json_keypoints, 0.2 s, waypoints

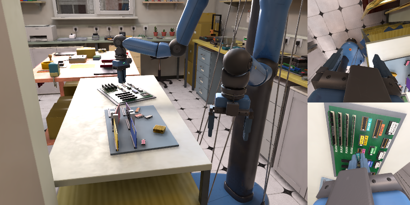R 451 -451 78, 0 0 -100, -90 -43 0, 13. L 354 365 114, 1 1 -100, 81 -59 1, 94. Base. Camera 827 879 477, -37 -85 -37, -92 40 0
{"right": {"points": [450.5, -450.9, 197.6, 465.7, -443.3, 77.7, 435.6, -457.8, 77.6]}, "left": {"points": [352.2, 363.9, 234.3, 399.9, 331.2, 114.6, 307.8, 398.3, 113.9]}, "base": [0.0, 0.0, 0.000]}

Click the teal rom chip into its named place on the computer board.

{"right": {"points": [453.6, -494.3, 194.6, 463.4, -492.0, 74.6, 444.2, -497.7, 74.6]}, "left": {"points": [352.2, 363.8, 234.3, 399.9, 331.2, 114.7, 307.7, 398.3, 114.0]}, "base": [-0.1, 0.0, 0.000]}
